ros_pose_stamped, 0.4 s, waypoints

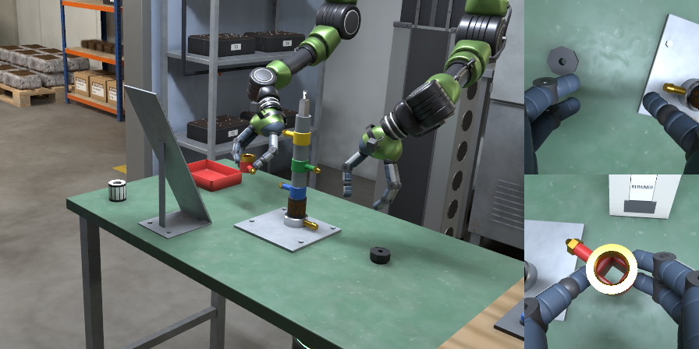R 525 -129 116, 68 13 -72, 19 -98 0, 31, tips 0 -23 145, 12 25 146, -12 25 147. L 514 203 122, 26 -7 -96, 17 -98 12, 56, tips 0 37 146, 12 -36 147, -12 -36 146. Base. Camera 1545 848 563, -70 -64 -32, -69 73 5
right_pose: {position: {x: 0.5250, y: -0.1295, z: 0.1165}, orientation: {x: -0.923, y: -0.086, z: -0.373, w: 0.037}}
right_gripper: {position: 0.0312}
right_thumb: {thumb_x: 0.0000, thumb_y: -0.0233, thumb_z: 0.1446}
right_index: {index_x: 0.0115, index_y: 0.0246, index_z: 0.1464}
right_middle: {middle_x: -0.0115, middle_y: 0.0255, middle_z: 0.1465}
left_pose: {position: {x: 0.5143, y: 0.2026, z: 0.1220}, orientation: {x: 0.987, y: 0.091, z: 0.127, w: 0.048}}
left_gripper: {position: 0.0560}
left_thumb: {thumb_x: 0.0000, thumb_y: 0.0371, thumb_z: 0.1458}
left_index: {index_x: 0.0115, index_y: -0.0362, index_z: 0.1470}
left_middle: {middle_x: -0.0115, middle_y: -0.0359, middle_z: 0.1465}
base: {forward: 0.0000, left: 0.0000, turn_left: 0.000}

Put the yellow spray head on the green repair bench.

right_pose: {position: {x: 0.5235, y: -0.1337, z: 0.0485}, orientation: {x: -0.925, y: -0.078, z: -0.371, w: 0.033}}
right_gripper: {position: 0.0171}
right_thumb: {thumb_x: 0.0000, thumb_y: -0.0126, thumb_z: 0.1416}
right_index: {index_x: 0.0115, index_y: 0.0160, index_z: 0.1442}
right_middle: {middle_x: -0.0115, middle_y: 0.0145, middle_z: 0.1435}
left_pose: {position: {x: 0.4989, y: 0.1606, z: 0.1620}, orientation: {x: 0.973, y: -0.061, z: 0.208, w: 0.084}}
left_gripper: {position: 0.0551}
left_thumb: {thumb_x: 0.0000, thumb_y: 0.0365, thumb_z: 0.1449}
left_index: {index_x: 0.0115, index_y: -0.0353, index_z: 0.1461}
left_middle: {middle_x: -0.0115, middle_y: -0.0362, middle_z: 0.1465}
base: {forward: -0.0003, left: -0.0004, turn_left: 0.000}
